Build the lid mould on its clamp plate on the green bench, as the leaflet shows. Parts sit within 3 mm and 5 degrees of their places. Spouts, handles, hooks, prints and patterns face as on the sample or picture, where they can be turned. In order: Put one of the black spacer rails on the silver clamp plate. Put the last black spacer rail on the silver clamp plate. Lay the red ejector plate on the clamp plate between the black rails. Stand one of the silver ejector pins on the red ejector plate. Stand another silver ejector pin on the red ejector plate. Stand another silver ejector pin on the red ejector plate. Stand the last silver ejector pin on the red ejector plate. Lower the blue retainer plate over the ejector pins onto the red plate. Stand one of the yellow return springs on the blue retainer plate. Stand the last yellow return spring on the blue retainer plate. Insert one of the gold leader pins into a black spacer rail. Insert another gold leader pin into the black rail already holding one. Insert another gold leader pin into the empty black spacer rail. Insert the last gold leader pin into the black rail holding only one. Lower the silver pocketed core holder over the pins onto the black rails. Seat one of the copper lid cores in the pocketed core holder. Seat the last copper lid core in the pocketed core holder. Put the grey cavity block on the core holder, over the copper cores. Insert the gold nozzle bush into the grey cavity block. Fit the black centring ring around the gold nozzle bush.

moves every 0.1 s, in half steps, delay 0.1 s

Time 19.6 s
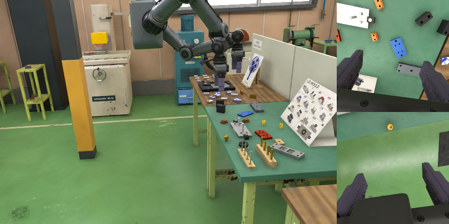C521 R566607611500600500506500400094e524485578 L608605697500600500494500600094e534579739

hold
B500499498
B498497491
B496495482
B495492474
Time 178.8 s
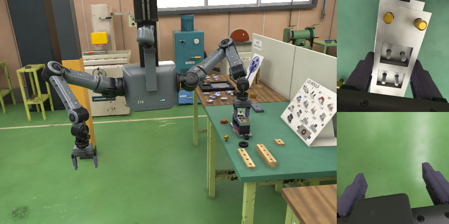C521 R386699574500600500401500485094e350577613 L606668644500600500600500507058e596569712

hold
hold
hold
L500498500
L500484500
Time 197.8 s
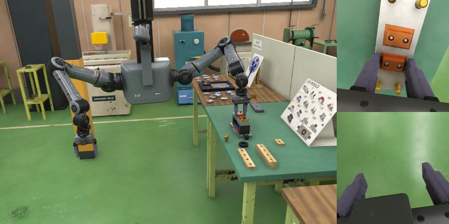C521 R378699607500600500401500485094e341577646 L606662650500600500400500494043e595568720

L510464515
L517468528
L525478544
L533486558500502500500
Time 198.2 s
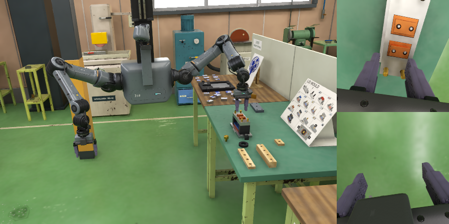C521 R378699607500600500401500485094e341577646 L610655656500600500400500494043e592564726

L543494573
L549502584500502500533
L551510590
L554514590
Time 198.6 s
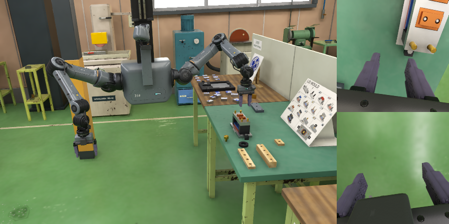C521 R378699607500600500401500485094e341577646 L621656676500600499400500495056e587563738

L555518592502502499500
L553520593
L553522593502502499500
L554524590
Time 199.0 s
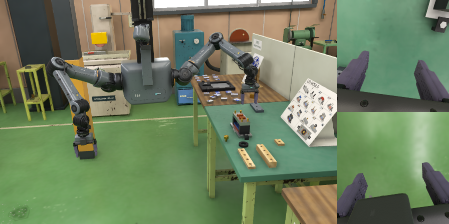C521 R378699607500600500401500485094e341577646 L632660694500600500400500497076e583563745

L554524590500502500500
L554524590
L555524592502502499500
L554524590
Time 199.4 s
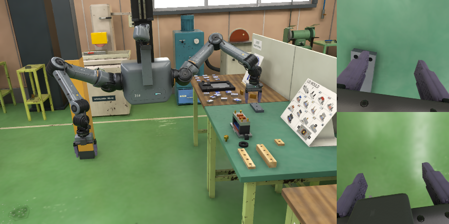C521 R378699607500600500401500485094e341577646 L644665714500600500400500498076e583565748

L550524585500502500500
L544522578499502498500
L535520564
L529516549502502499500
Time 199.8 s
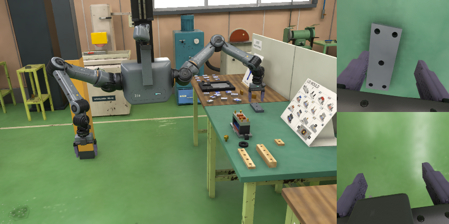C521 R378699607500600500401500485094e341577646 L654671732500600499400500500076e585568748

L521514532
L512510518
L505504509
L501502502
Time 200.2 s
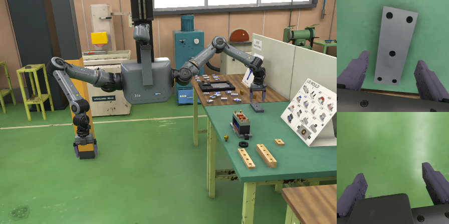C521 R378699607500600500401500485094e341577646 L657672736500600500400500500076e587570747

hold
hold
hold
hold
L500516500
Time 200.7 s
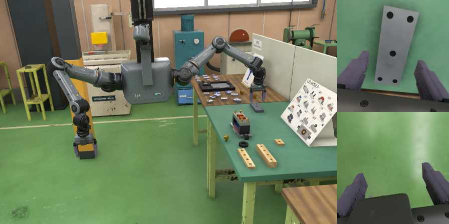C521 R378699607500600500401500485094e341577646 L657673736500600500400500500076e587570747

L500536500
L500552500
L500556500
L500542500
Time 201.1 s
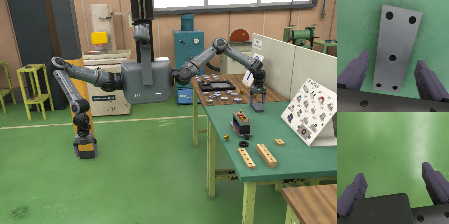C521 R378699607500600500401500485094e341577646 L657681736500600500400500500076e590575748

L500522500
L500510500
hold
hold
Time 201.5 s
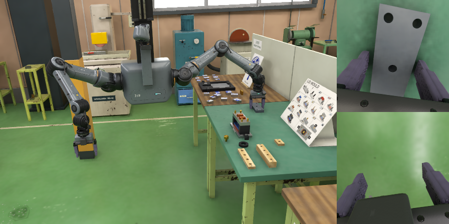C521 R378699607500600500401500485094e341577646 L657686736500600500400500500076e591576748

L500498500500498500460
L501498502500498500460
L501500502500500500460
hold
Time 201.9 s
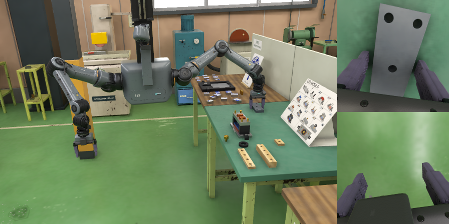C521 R378699607500600500401500485094e341577646 L657686736500600500400500499076e591576748

hold
L500500500500500500460
L500500500500500500490
L500500500500500500490
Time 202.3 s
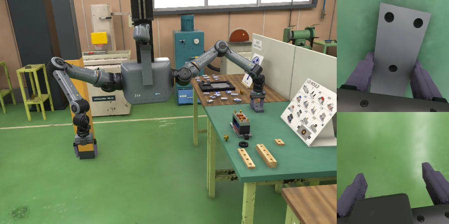C521 R378699607500600500401500485094e341577646 L657686736500600500400500500058e591576748

L500498500500500500490
L500492500
L500484497
L497472490e491488505
L494458479
L482446458
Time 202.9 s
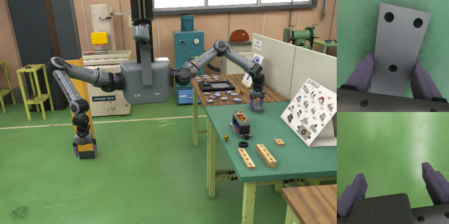C521 R378699607500600500401500485094e341577646 L655682733500600500400500500058e589574748

L469446438500498500500
L459452420
L455456411
L452456408498498501500e490486497
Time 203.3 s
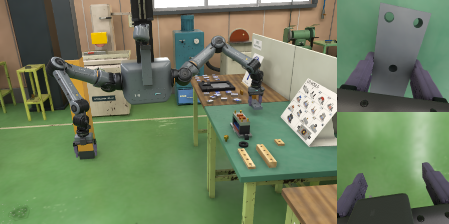C521 R377699607500600500401500485094e341577646 L645672715500600501400500498058e585568747

L452454408e495490497
L452454408e497488490
L452456405499498498500e501488482
L451456403e504490476
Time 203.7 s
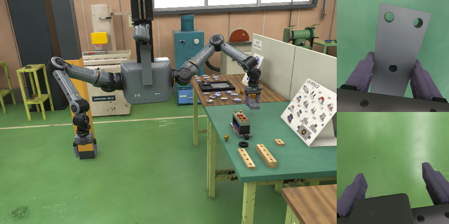C521 R378699607500600500401500485094e341577646 L634663694501600500400501497058e585566745

L451456406e509492473
L452458408498498501500e512496467
L452460408e516498462
L452468405e521500455
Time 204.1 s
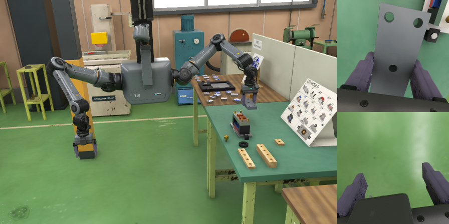C521 R378699607500600500401500485094e341577646 L624657677500600500400500495058e588565738

L452474405e522500447
L451482406498498501500e522504441
L452488408e520506438
L457496417e517506438
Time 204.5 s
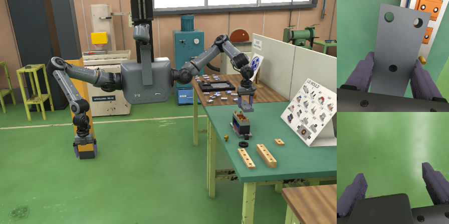C521 R378699607500600500401500485094e342577646 L613654656500600500400500494058e593566726

L464500429499500498500e514504443
L475500449e508502458
L485500468e503500475
L496498485498500501500e500500487
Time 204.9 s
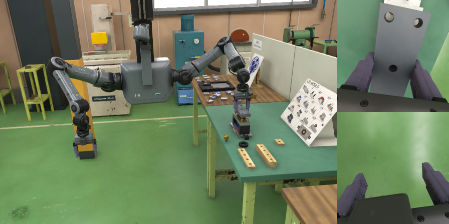C521 R378699607500600500401500485094e341577646 L606656645500600500400500494058e595567716

Le498498497
hold
hold
hold
hold
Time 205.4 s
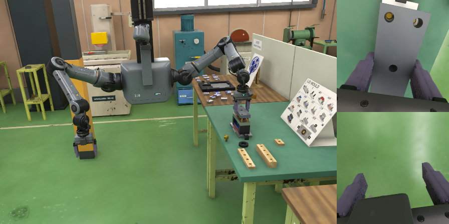C521 R378699607500600500401500485094e341577646 L606656644500600500400500494058e595567716

hold
L503490498
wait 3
L503498500
L503504500
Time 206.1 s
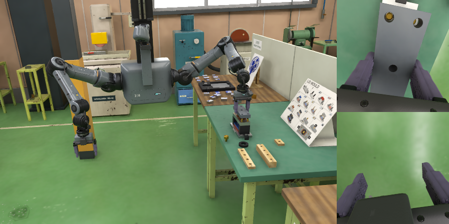C521 R378699607500600500401500485094e341577646 L606656644500600500400500494058e595567716

L502504499500498500500
L502504499
L502508499
L502514499
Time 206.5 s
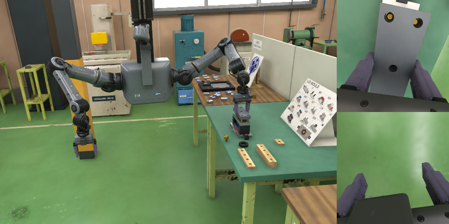C521 R378699607500600500401500485094e341577646 L606660644500600499400500493058e596569716

L502512499502500499500
L502506499
hold
hold
